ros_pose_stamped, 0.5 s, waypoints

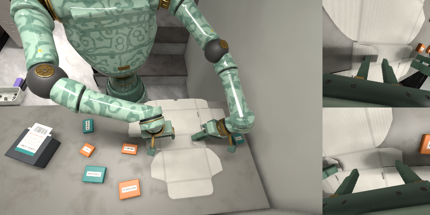R 545 51 60, 7 22 -97, -26 -94 -22, 90. L 590 209 30, -15 -56 -81, -23 -78 58, 29. Base. Camera 717 -69 685, -43 24 -87, 36 93 8
right_pose: {position: {x: 0.5450, y: 0.0506, z: 0.0596}, orientation: {x: -0.985, y: 0.133, z: -0.018, w: 0.112}}
right_gripper: {position: 0.0904}
left_pose: {position: {x: 0.5904, y: 0.2091, z: 0.0300}, orientation: {x: 0.943, y: -0.135, z: -0.037, w: 0.303}}
left_gripper: {position: 0.0285}
base: {forward: 0.0000, left: 0.0000, turn_left: 0.000}

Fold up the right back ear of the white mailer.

right_pose: {position: {x: 0.5397, y: 0.0287, z: 0.0144}, orientation: {x: -0.990, y: 0.137, z: -0.004, w: 0.024}}
left_pose: {position: {x: 0.5907, y: 0.2092, z: 0.0248}, orientation: {x: 0.943, y: -0.135, z: -0.037, w: 0.301}}
left_gripper: {position: 0.0296}
base: {forward: 0.0001, left: 0.0000, turn_left: 0.000}
